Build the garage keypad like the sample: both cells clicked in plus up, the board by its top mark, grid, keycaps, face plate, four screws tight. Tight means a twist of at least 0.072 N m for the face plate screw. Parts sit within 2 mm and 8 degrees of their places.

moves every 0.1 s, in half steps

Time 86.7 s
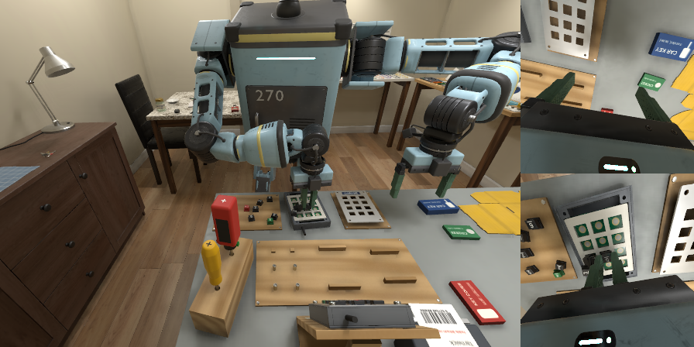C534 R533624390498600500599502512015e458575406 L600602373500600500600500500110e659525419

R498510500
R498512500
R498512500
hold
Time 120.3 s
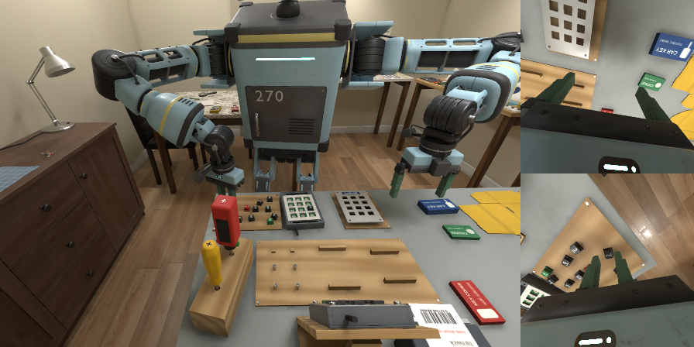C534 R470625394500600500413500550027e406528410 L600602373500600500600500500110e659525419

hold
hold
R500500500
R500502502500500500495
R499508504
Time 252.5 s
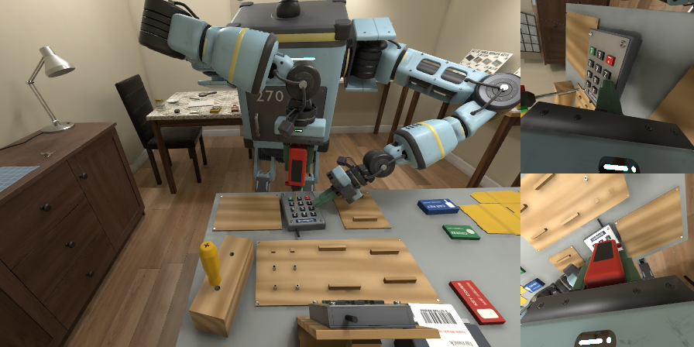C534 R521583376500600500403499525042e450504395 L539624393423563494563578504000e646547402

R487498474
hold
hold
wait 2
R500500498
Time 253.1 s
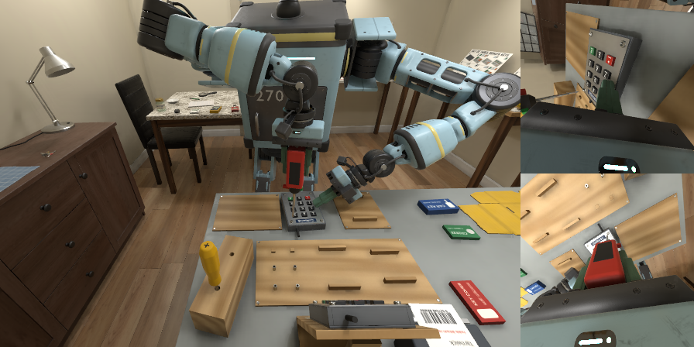C534 R520583374499600500403499525042e449504395 L539624393423563494563577504000e646547402

R496510497
R492518497
R494518497
R498514498
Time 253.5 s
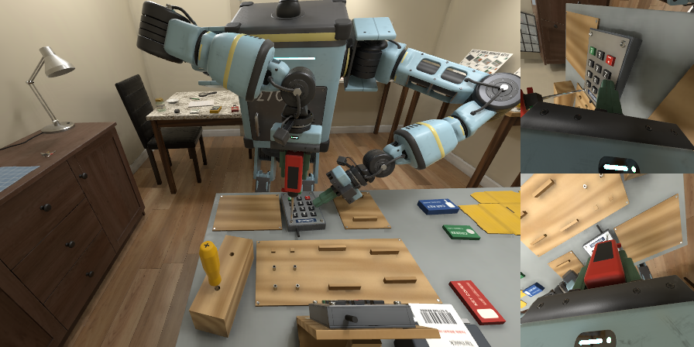C534 R519586374500600500403499525042e448506394 L539624393423563494563577504000e646547402

R500512498
R500512500
R500514500
hold
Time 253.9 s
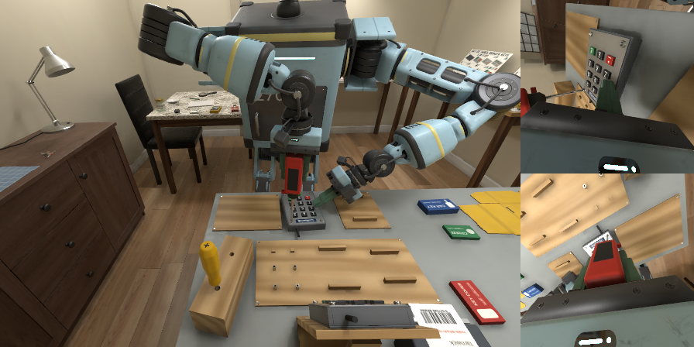C534 R519587374499600500403499525042e449507394 L539624393423563494563577504000e646547402

hold
R498512500
hold
R500510500500502500500
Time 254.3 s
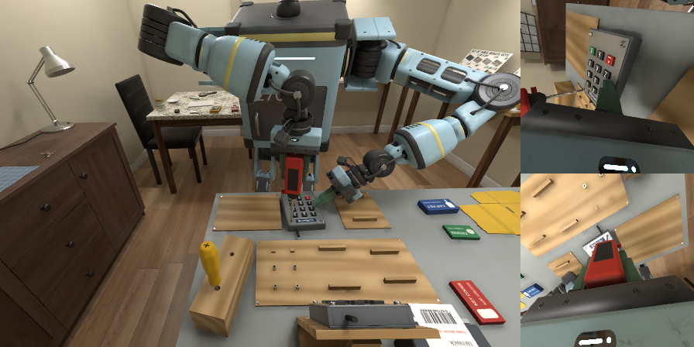C534 R519587374499600500403499525042e449507394 L539624393423563494563578504000e646547402

hold
hold
R498510498
hold
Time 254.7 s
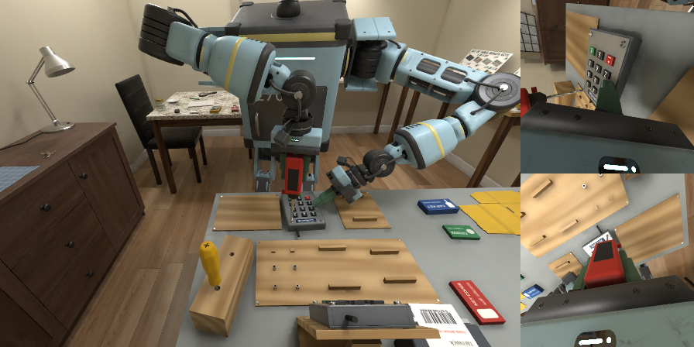C534 R519587374499600500403499526042e449507394 L539624393423563494563578504000e646547402

hold
hold
R498512500
hold
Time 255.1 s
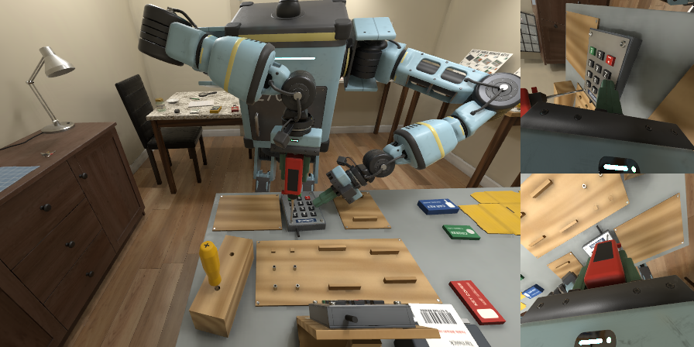C534 R519588374499600500403499526042e449507394 L539624393423563494563577504000e646547402

hold
hold
R500510500500502500500
hold
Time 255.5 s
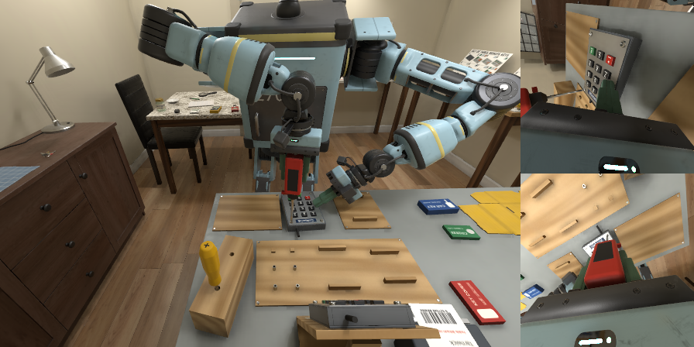C534 R519588374499600500403499526042e449507394 L539624393423563494563577504000e646547402

R498512500
hold
hold
hold
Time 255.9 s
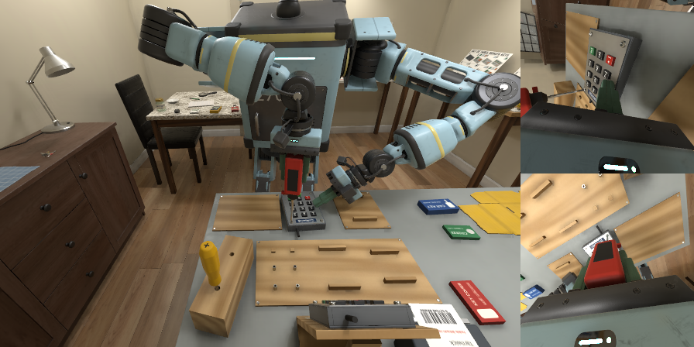C534 R519588374499600500404499526042e449507394 L539624393423563494563577504000e646547402

hold
hold
hold
R500512498
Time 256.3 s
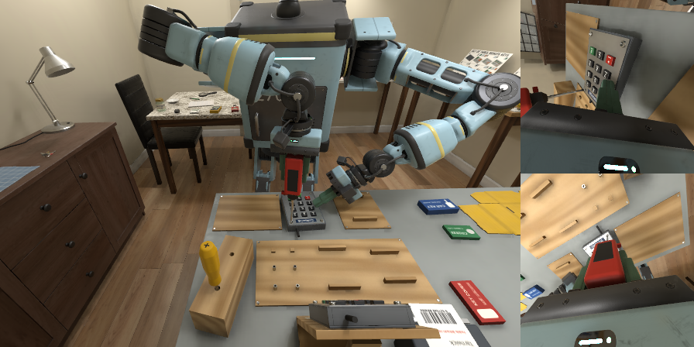C534 R519588374499600500404499526042e449507394 L539624393423563494563577504000e646547402

hold
hold
R498510500
hold
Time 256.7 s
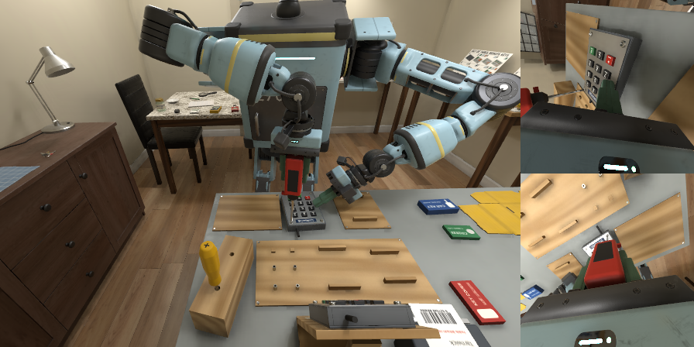C534 R519588374499600500403499526042e449508394 L539624393423563494563577504000e646547402

R498512500
hold
R500498498500500500500
hold
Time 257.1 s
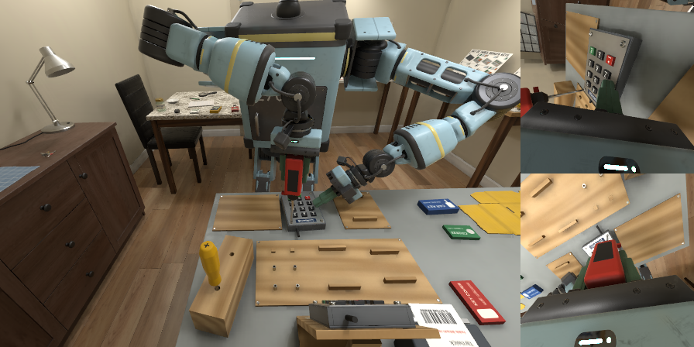C534 R519588374499600500403499525042e449508394 L539624393423563494563578504000e646547402

hold
hold
hold
hold
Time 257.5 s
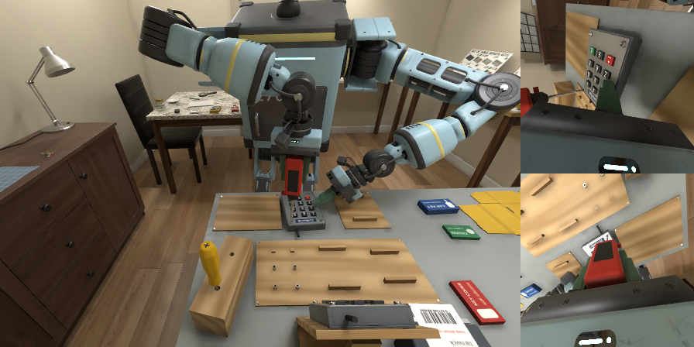C534 R519588374499600500403499524042e449508394 L539624393423563494563577504000e646547402

R500482498500502500500 L508494501
R498464498500496500500 L516474498501498494540
R495440495 L532460490502498486540e514440500
R491430495 L547460484501500476540e514428502
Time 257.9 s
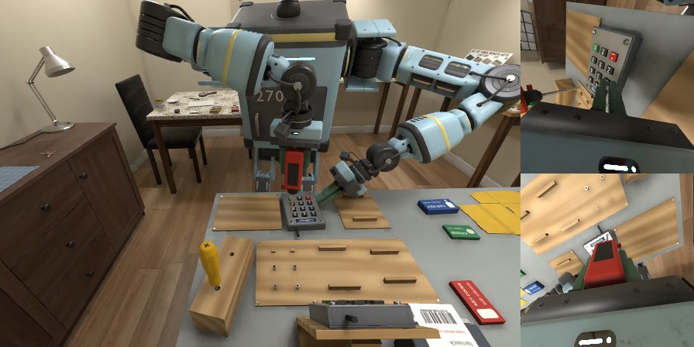C534 R518581373499600500403499523042e448505395 L543619392426567494567574505013e648540402

R473444476 L562458474503500466537e520430515
R447472448 L573458470504500458500e526446528
R426494433500502498500 L568462475505500462500e524470532
R421498428 L553470481504500470500e517486525
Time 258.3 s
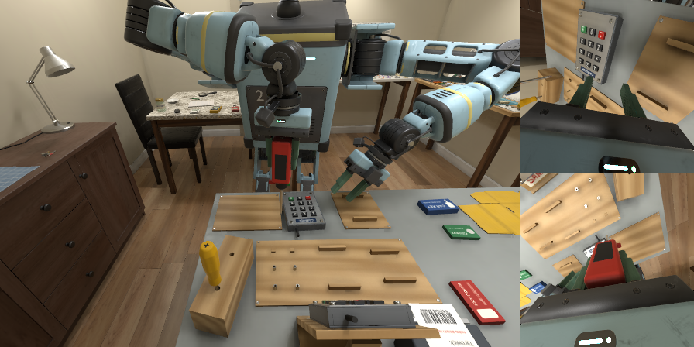C534 R508573364500600500403500524042e440503397 L557610386446584495584554507050e653529408

R423500429 L534482491502502482500e510496516
R425498429 L515492496501502492500
R425502431500502500500e477514503
R424500433e483508504
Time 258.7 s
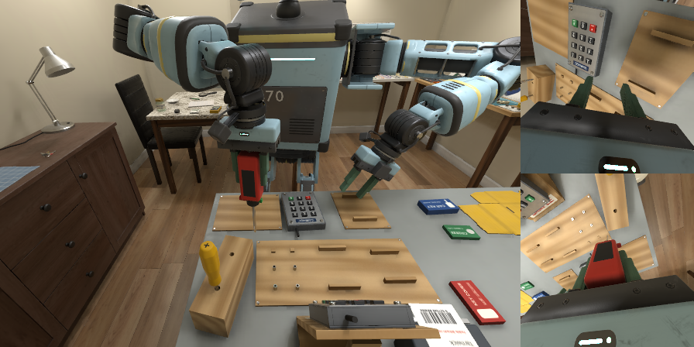C534 R491573349500600501403500524042e433506398 L561607385453588497588547506050e654528410

R435498443
R453500457
R473500474
hold
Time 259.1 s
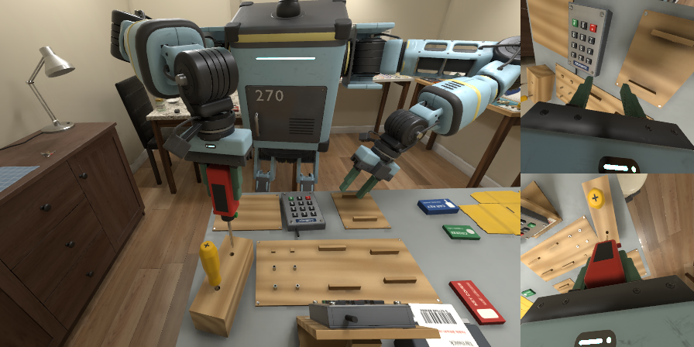C534 R480573339500600501403500525042e431508398 L561607385453588497588547506050e654528409

R498498500500502500500
hold
R500498500
R502508498
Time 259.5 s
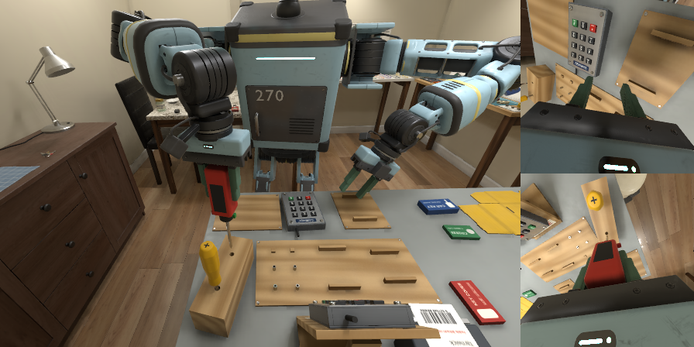C534 R480573339500600501403500526042e431508398 L561607385453588497588547506050e654528409

R503524496500498500500
R501542496
R500556498
R500562500e503526494
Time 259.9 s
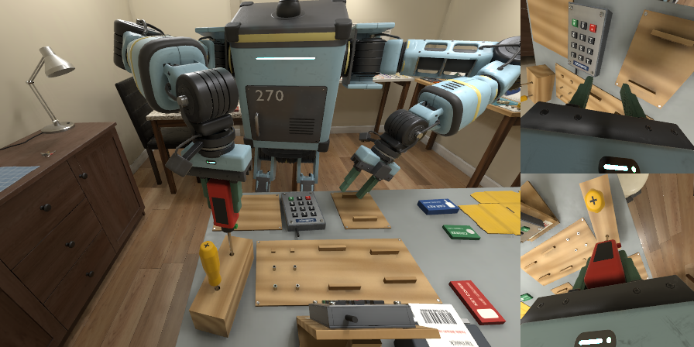C534 R480582338500600501403500525042e432513397 L561607385453588497588547506050e654528409

R500560500
R502546500
R502532500
R502516500
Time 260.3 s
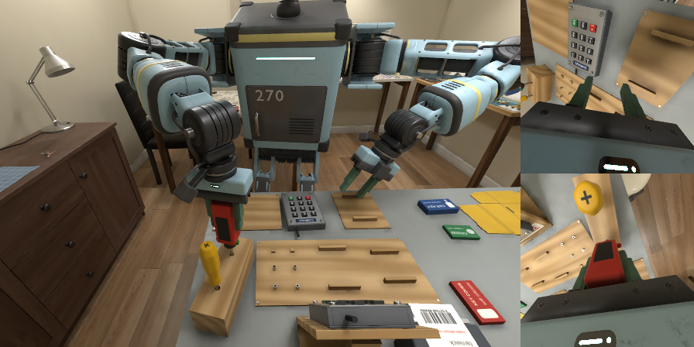C534 R480592338500600501403500525042e432518396 L561607385453588497588547506050e654528409

hold
hold
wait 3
R500498502
hold
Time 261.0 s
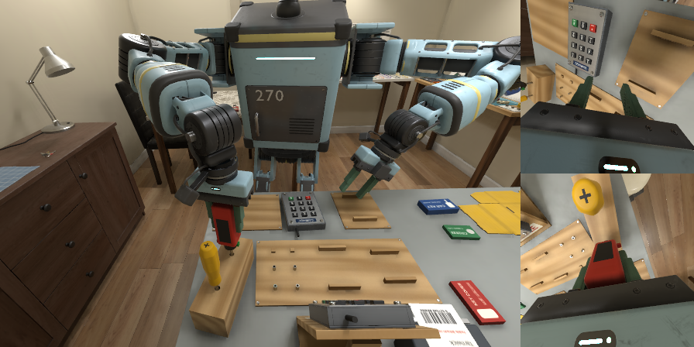C534 R480593338500600501403500525042e432519396 L561607385453588497588547506050e654528409

hold
R502498500500500500512
R502500500
hold
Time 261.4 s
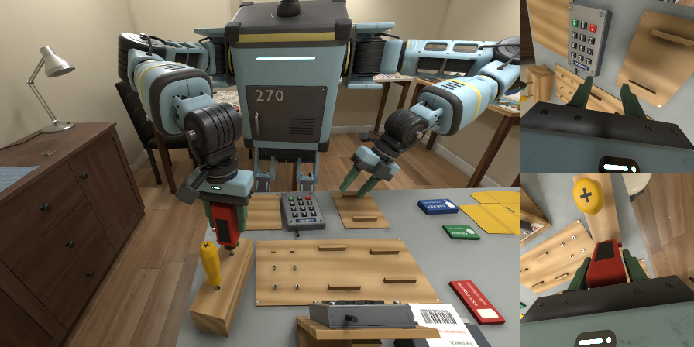C534 R480593338500600500403500525054e432519396 L561607385453588497588547506050e654528409

R500500502
R500494500
R498480500
R500466500
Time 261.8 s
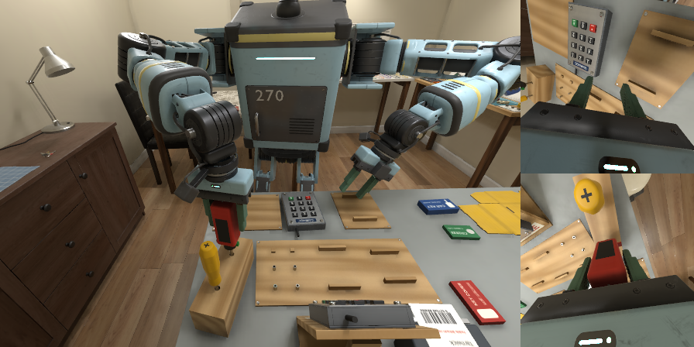C534 R480591338500600500403500525054e432518396 L561608385453588497588547506050e654528409

R500448500e499468504
R500432500e499460506
R500422500e499460508
R498422502e501462508
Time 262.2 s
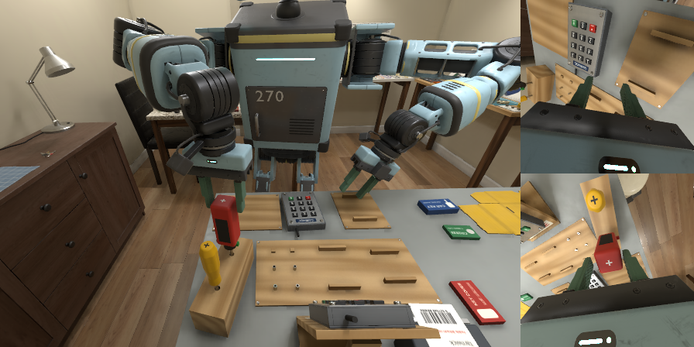C534 R480578339500600500403500525054e432510397 L561608385453588497588547506050e654528409

R498432500
R500450500
R502472500
R500486500
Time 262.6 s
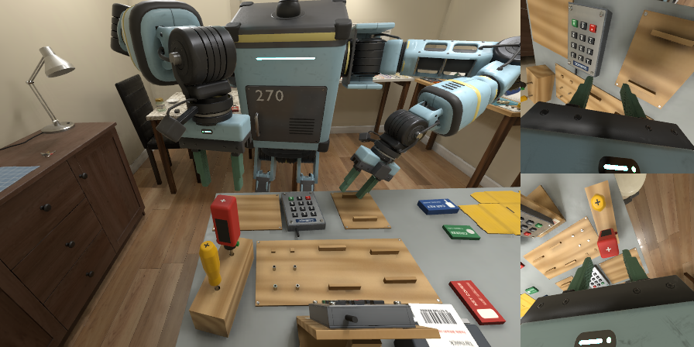C534 R480566339500600500403500525054e432505399 L561608385453588497588547506050e654528409

hold
hold
hold
hold
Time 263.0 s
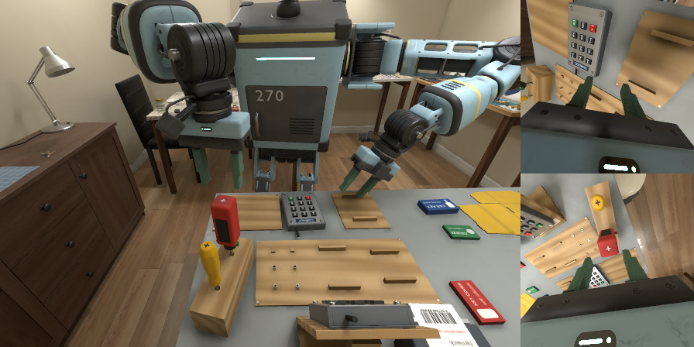C534 R480566339500600500403500525054e432505399 L561607385453588497588547506050e654528409

hold
hold
hold
hold
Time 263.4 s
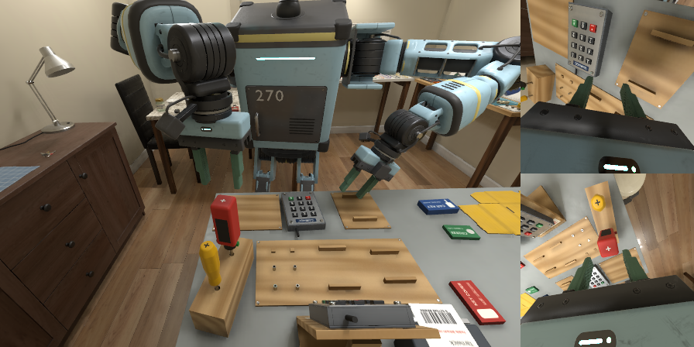C534 R480566339500600500403500525054e432505399 L561607385453588497588547506050e654528409

done
